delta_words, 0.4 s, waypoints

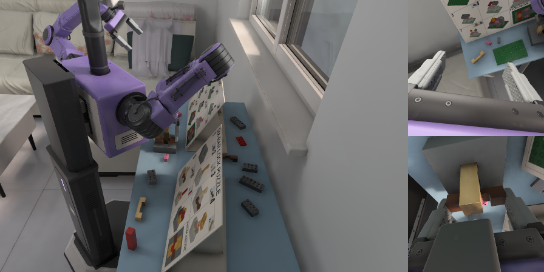R -118 753 970, -1 94 -34, 100 0 -3, 87. L -281 422 1235, 67 73 11, -32 43 -84, 94. Base. Camera 822, 4 60 80, 100 -7 0

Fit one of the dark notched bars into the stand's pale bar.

R down 5 away 3 tipaway 0 close 10 L right 0 B500500500
